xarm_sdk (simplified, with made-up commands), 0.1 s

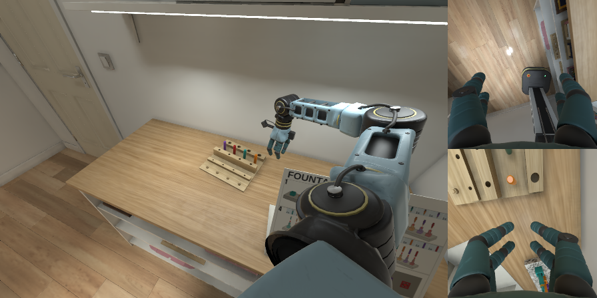R 333 -624 125, -5 0 -100, 5 -100 0, 25, tips 19 -21 131, 19 21 131, -19 21 131, -19 -21 131. L 509 213 341, 0 0 -100, 0 -100 0, 112, tips 19 66 131, 19 -66 131, -19 -66 131, -19 66 131. Base. Head -46 41. Camera 112 -62 634, 52 -54 -66, -72 -70 0
right.set_servo_cartesian([333.1, -623.8, 125.1, -179.9, 2.7, 3.0])
right.set_gripper_position(190)
right.move_thumb(18.6, -20.5, 131.2)
right.move_index(18.6, 20.7, 131.3)
right.move_middle(-18.6, 20.9, 131.4)
right.move_ring(-18.6, -20.9, 131.4)
left.set_servo_cartesian([508.6, 212.9, 340.6, -179.9, 0.1, 0.0])
left.set_gripper_position(850)
left.move_thumb(18.6, 66.1, 131.0)
left.move_index(18.6, -66.1, 131.0)
left.move_middle(-18.6, -66.1, 131.0)
left.move_ring(-18.6, 66.1, 131.0)
base.move(0.0, 0.0, 0.0)
head.move(-45.8, 41.3)

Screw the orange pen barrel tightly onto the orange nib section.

right.set_servo_cartesian([370.8, -610.4, 121.0, -179.6, 0.9, 4.0])
right.set_gripper_position(189)
right.move_thumb(18.6, -20.3, 131.4)
right.move_index(18.6, 20.8, 131.4)
right.move_middle(-18.6, 21.0, 131.5)
right.move_ring(-18.6, -21.1, 131.5)
left.set_servo_cartesian([508.8, 212.7, 340.5, -180.0, 0.1, 0.0])
head.move(-45.7, 41.3)
